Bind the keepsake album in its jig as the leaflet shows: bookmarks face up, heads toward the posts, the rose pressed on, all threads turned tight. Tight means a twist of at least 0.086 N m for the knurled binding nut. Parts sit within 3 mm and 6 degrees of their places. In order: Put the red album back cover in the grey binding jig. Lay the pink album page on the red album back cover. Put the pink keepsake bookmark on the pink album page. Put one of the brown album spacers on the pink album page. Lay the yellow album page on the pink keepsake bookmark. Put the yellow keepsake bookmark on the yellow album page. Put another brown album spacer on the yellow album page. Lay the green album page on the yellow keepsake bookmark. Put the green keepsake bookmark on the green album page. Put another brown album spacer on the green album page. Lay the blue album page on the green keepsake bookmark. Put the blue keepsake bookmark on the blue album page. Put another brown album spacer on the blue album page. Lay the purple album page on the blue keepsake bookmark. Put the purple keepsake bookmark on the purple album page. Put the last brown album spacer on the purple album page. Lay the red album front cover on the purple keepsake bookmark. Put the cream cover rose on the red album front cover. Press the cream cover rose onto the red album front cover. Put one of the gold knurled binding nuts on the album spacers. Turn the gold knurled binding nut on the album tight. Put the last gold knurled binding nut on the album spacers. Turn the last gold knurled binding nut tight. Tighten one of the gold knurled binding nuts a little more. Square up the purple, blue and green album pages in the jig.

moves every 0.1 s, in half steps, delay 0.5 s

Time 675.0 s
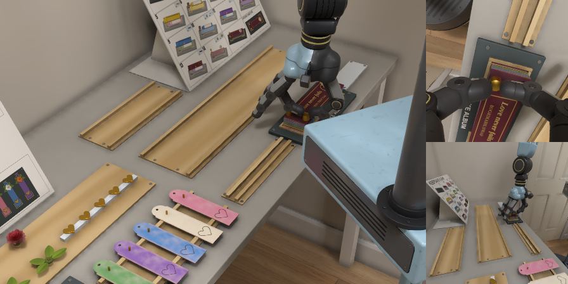C536 R546699543497600502415496553008t500482658i530601674m500513661r470605672e558518514

hold
hold
R502498500500494500500t500504498m500493497r500500501
R502498500500484500500t500499500m500499500
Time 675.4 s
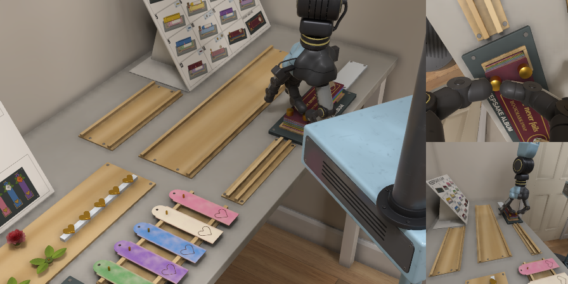C536 R547699543498600503453496588008t500482658i530598675m500513661r470602674e553518511

R500496500500464500500m500501500
R500496500500442500500
R500496498500416500500t500498500m500502500
R500498498500394500500t500496500i500512494m500505500r500508495
